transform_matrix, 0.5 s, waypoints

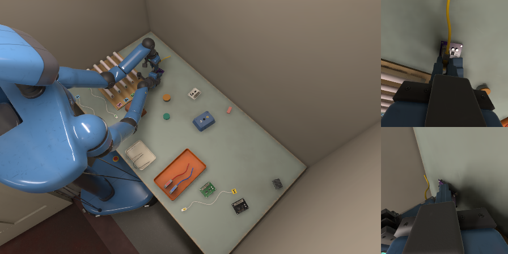R 644 207 19, 78 37 -50, -46 -20 -87, 0. L 640 247 59, 7 1 -100, 25 -97 1, 13. Base. Camera 102 -717 1416, 29 32 -90, 76 -65 1
right matrix: 0.424 -0.458 0.781 0.644 -0.905 -0.202 0.374 0.207 -0.013 -0.866 -0.500 0.019; gripper: 0.000
left matrix: 0.966 0.250 0.067 0.640 0.250 -0.968 0.007 0.247 0.067 0.010 -0.998 0.059; gripper: 0.013
base: 0.000 0.000 0.000

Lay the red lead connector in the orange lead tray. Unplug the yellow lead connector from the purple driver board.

right matrix: 0.420 -0.506 0.754 0.640 -0.908 -0.232 0.349 0.201 -0.002 -0.831 -0.557 -0.009
left matrix: 0.968 0.250 -0.006 0.645 0.250 -0.968 -0.012 0.249 -0.008 0.010 -1.000 0.058; gripper: 0.000
